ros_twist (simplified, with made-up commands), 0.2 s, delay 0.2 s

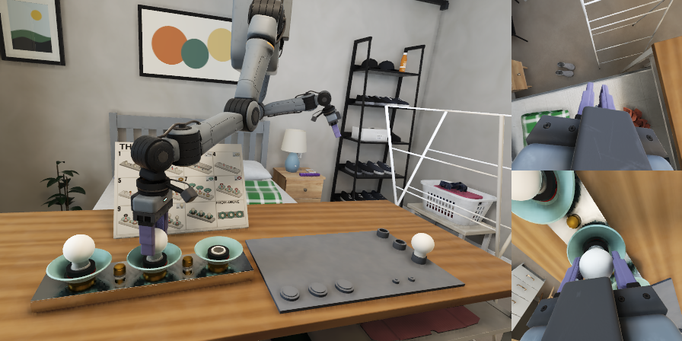R -146 -701 102, 0 1 -100, 4 100 1, 55. L 438 301 271, 48 13 -87, -4 -98 -17, 14. Base. Camera 104 -1280 446, -5 97 -26, 99 8 8

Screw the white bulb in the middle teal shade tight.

right_twist: {linear: {x: 0.001, y: -0.001, z: -0.001}, angular: {x: -0.01, y: -0.01, z: -1.98}}
right_gripper: {position: 0.052}
left_twist: {linear: {x: 0.000, y: 0.000, z: 0.000}, angular: {x: 0.00, y: 0.00, z: 0.00}}
left_gripper: {position: 0.014}
cmd_vel: {linear: {x: 0.000, y: 0.000}, angular: {z: 0.00}}
